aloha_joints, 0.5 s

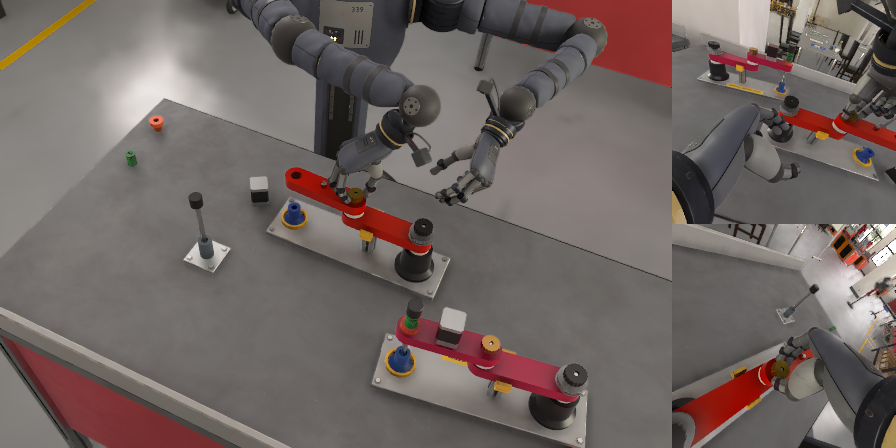R joints 103 -21 -98 35 77 -115 124, 598 57 162, 0 0 -100, 24 -97 0, 23, tips 15 27 124, 24 64 125, 6 65 125, -11 43 56, -22 41 51. L joints 76 80 -78 119 82 -31 70, 530 227 143, 13 -76 -64, -99 -17 0, 56, tips 15 -11 124, 24 -82 126, 6 -82 125, -10 -40 66, -22 -40 59. Torso joints 593. Base. Camera 1448 40 1077, -64 -1 -77, -8 100 5
[1.327, 1.392, -1.358, 2.081, 1.424, -0.535, 1.219, 0.59, 0.015, -0.011, 0.124, 0.024, -0.082, 0.126, 0.006, -0.082, 0.125, -0.010, -0.040, 0.066, -0.022, -0.040, 0.059, 1.796, -0.361, -1.712, 0.610, 1.347, -2.015, 2.156, 0.24, 0.015, 0.027, 0.124, 0.024, 0.064, 0.125, 0.006, 0.065, 0.125, -0.011, 0.043, 0.056, -0.022, 0.041, 0.051, 0.593, 0.000, 0.000, 0.000]

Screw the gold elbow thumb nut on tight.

[1.327, 1.393, -1.359, 2.080, 1.426, -0.534, 1.216, 0.58, 0.016, -0.011, 0.124, 0.024, -0.082, 0.126, 0.006, -0.082, 0.125, -0.010, -0.040, 0.066, -0.022, -0.040, 0.059, 1.827, -0.162, -1.683, 1.029, 1.278, -1.853, 1.964, 0.49, 0.015, 0.015, 0.124, 0.023, 0.077, 0.125, 0.006, 0.078, 0.125, -0.011, 0.042, 0.059, -0.022, 0.040, 0.054, 0.593, 0.000, 0.000, 0.000]
